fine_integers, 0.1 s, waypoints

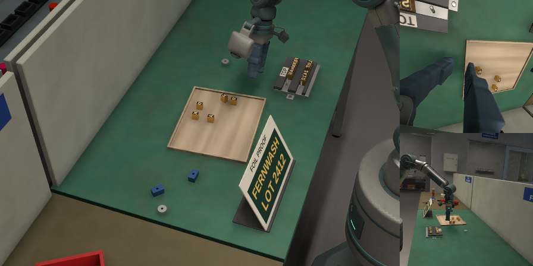R 447 -346 84, 12 26 -96, 45 85 29, 26. Base. Camera 547 1064 1225, 3 -71 -70, -100 -2 -3
44702,-34619,8384,7374,29611,4387,2565,0,0,0

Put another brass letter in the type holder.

48720,-32704,8103,791,31008,4729,2565,71,77,0
